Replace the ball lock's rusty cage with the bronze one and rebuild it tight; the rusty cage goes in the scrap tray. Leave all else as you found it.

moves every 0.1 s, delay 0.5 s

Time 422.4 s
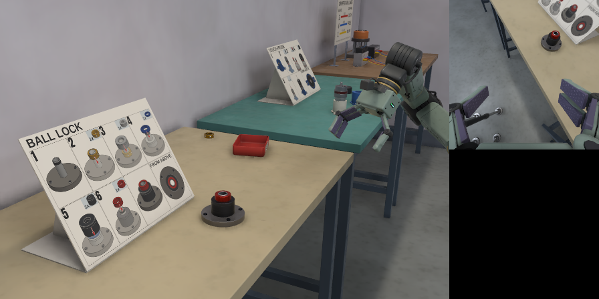C519 R579593538448579468442495581120e652592624

hold
B504500500
B516501500
B531502500
B544503501
B553503501
B559503500
B557503500
B551503501
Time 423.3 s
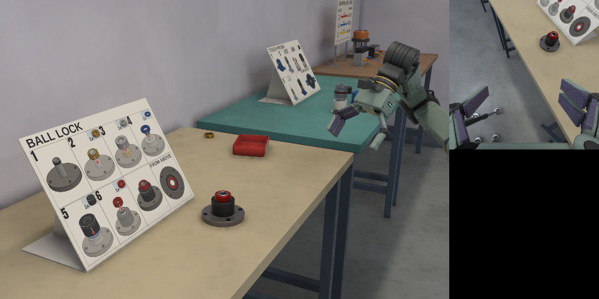C519 R576593541447579468442495582120e650592625

B541503501
B527502500
B512501500
hold
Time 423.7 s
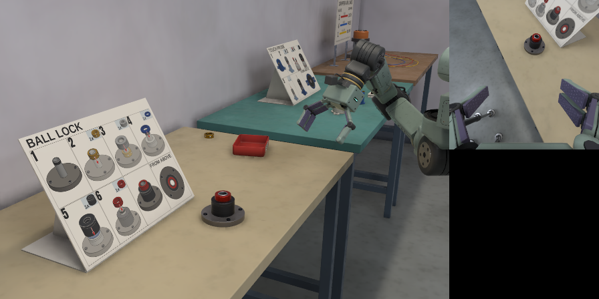C519 R558593556448579468442495581120e633592639

hold
hold
hold
hold
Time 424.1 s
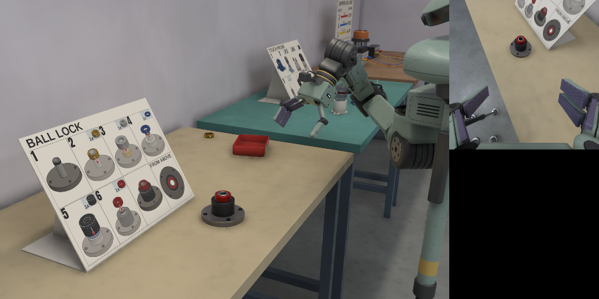C519 R545594566448579467442496581120e619592651

R493502494501501497460
R485504487502503494460
R474507478504505491460
R467509471505507488460
R462510467506509486460e443453465
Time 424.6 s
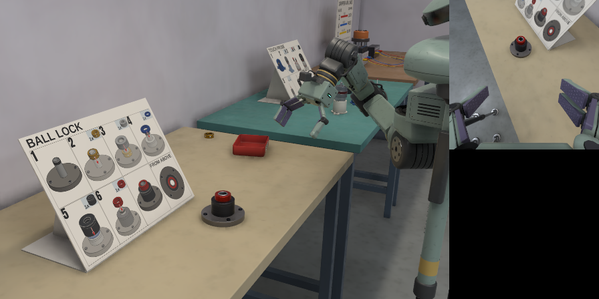C519 R546593565448579468442495581120e619592651

R460511465506509485460e429472459
R458511464506509485466e421491453
R459511464507509485500e431494449
R459511464507509486500e443489444
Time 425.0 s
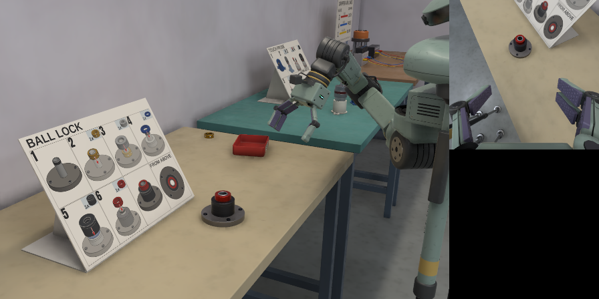C519 R540595560454584472445497583109e610582647

R459511464506509486500
R461515466506508486500
R465519469506507487500
R478522480503505492500
